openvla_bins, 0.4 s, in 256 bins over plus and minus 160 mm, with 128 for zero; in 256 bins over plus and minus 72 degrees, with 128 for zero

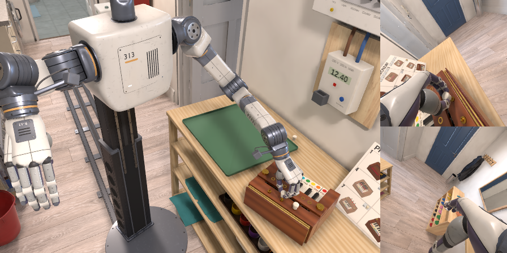R -283 107 640, -1 79 61, 37 57 -73, 96, tips 15 -12 123, 21 106 124, 4 106 125, -13 107 122, -28 104 102. L 343 239 1156, -1 79 62, -60 -49 63, 12, tips 15 -33 124, 24 -61 125, 7 -60 125, -10 -42 56, -22 -42 51. Base. Camera 1056, 0 -79 -61

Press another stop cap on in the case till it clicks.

128 128 128 128 128 128 255 128 128 128 128 128 128 128 128 128 128 128 128 128 128 128 128 129 130 128 128 128 0 128 128 128 128 128 128 128 128 128 128 128 128 128 128 128 128 128 128
